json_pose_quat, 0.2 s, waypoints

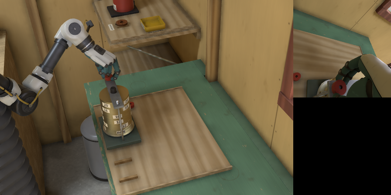R 460 -305 1028, 1 1 -100, 37 -93 0, 22, tips 15 28 124, 24 65 125, 6 65 125, -10 42 56, -22 41 51. Base. Camera -370 -1209 1820, 60 53 -60, 62 -79 -7
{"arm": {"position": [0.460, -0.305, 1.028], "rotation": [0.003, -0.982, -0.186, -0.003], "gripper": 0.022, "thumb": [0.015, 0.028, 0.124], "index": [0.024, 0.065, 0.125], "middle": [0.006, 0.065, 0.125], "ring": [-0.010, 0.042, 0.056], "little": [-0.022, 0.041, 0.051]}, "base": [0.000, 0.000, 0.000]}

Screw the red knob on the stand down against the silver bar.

{"arm": {"rotation": [0.000, -0.998, -0.065, 0.002], "gripper": 0.020, "thumb": [0.015, 0.027, 0.124], "index": [0.024, 0.066, 0.125], "middle": [0.006, 0.066, 0.125], "ring": [-0.009, 0.041, 0.056], "little": [-0.021, 0.041, 0.052]}}
